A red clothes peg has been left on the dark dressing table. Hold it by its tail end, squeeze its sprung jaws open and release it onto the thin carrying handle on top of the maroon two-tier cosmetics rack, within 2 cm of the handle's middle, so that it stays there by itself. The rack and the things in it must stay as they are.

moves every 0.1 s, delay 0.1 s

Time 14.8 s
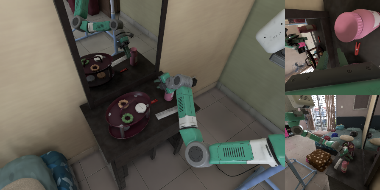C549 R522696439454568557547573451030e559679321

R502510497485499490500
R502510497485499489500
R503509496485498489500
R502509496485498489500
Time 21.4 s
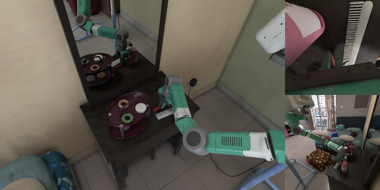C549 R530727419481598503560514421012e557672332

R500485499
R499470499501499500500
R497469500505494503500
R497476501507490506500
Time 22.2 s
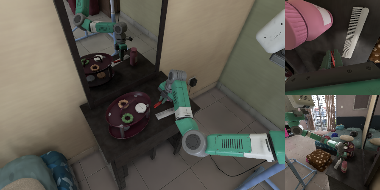C549 R529714419476597509567523429012e556671329

hold
hold
R499495500503496503500
R498489501507492505500
R498485501509489506500
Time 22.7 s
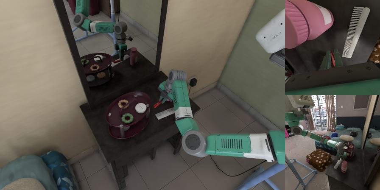C549 R529713419474596510568526431012e556672329

R497483501510487508500
R497482500510487508500
R497482499510487508500e501504493
R496481499510487508500
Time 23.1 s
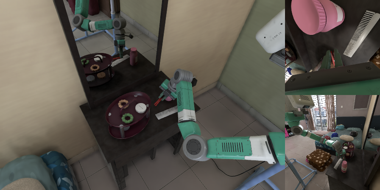C549 R528706419462591518575542449012e557675325

R494481499510487508500
R495481499511487508500
R495482498511487508500
R494482497510486508500
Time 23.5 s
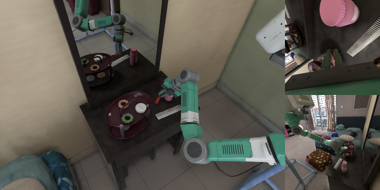C549 R526697419447582523577557472012e558676323

R494481496510486509500
R494481496510487509500
R493482495510487508500
R492482495510487508500
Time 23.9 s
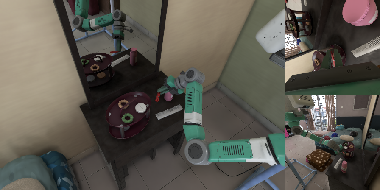C549 R524689417433571523572569497012e559678323

R492482495511487508500
R492483494511487508500
R492483493510486508500e500499502
R491484492510486509500e499498503
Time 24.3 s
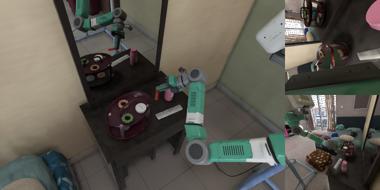C549 R520682415422559519562575523012e561680324

R490484492510487509500
R490485491510487508500
R490484491510487508500
R489485491510487508500
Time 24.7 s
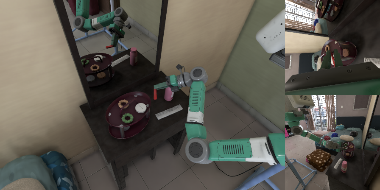C549 R516675411412547510546576546012e561679325

R489486490510486508500
R488487489510486508500
R488488489511487509500
R488489489511487509500
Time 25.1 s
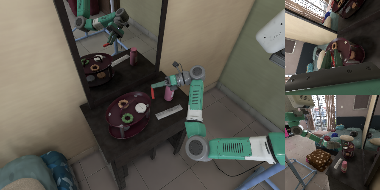C549 R511668407407536498526572564012e561679328

R488490489510487508500
R487490490510487508500e509505511
R486491489510487508500e516511514
R487493489510487508500e516511515
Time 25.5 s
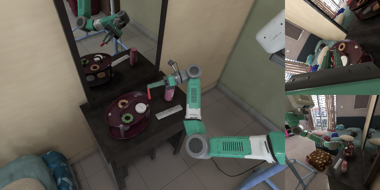C549 R505664402404525484504562578012e563679330

R486493489510487508500e514508515
R485494489511487509500e513505516
R486496489511486509500e511502516
R486498490510487508500e505497515
